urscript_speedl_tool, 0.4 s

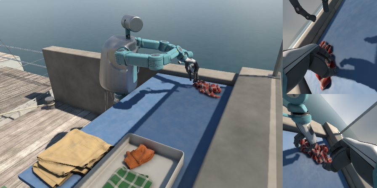R 382 574 1481, 17 98 0, 97 -17 15, 32, tips 15 23 124, 22 70 125, 4 70 125. L 423 696 1595, 1 100 0, -45 0 89, 30, tips 15 -25 124, 21 -70 125, 4 -70 125. Base. Camera 752, -1 46 89, 100 3 0

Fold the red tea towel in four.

speedl(in_tool([0.000, 0.000, 0.000, 0.00, 0.00, 0.00]), a=5) # right
rq_move(171) # right
set_thumb([0.000, 0.000, 0.000]) # right
set_index([0.000, 0.000, 0.000]) # right
set_middle([0.000, 0.000, 0.000]) # right
speedl(in_tool([0.001, 0.004, 0.061, -0.02, 0.00, 0.09]), a=5) # left
rq_move(168) # left
set_thumb([0.000, 0.000, 0.000]) # left
set_index([0.000, 0.000, 0.000]) # left
set_middle([0.000, 0.000, 0.000]) # left
set_base([0.000, 0.000, 0.000])
